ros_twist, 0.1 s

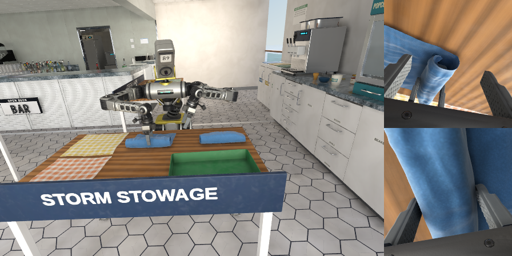R 429 -75 838, 0 1 -100, -100 0 0, 70. L 409 147 934, 8 -42 -91, 98 17 0, 92. Base. Camera 1579 246 1377, -93 -4 -38, -2 100 -6

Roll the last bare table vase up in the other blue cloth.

right_twist: {linear: {x: 0.000, y: 0.000, z: 0.000}, angular: {x: 0.00, y: 0.00, z: 0.00}}
right_gripper: {position: 0.067}
left_twist: {linear: {x: 0.000, y: 0.000, z: 0.000}, angular: {x: 0.00, y: 0.00, z: 0.00}}
left_gripper: {position: 0.092}
cmd_vel: {linear: {x: 0.000, y: 0.000}, angular: {z: 0.00}}
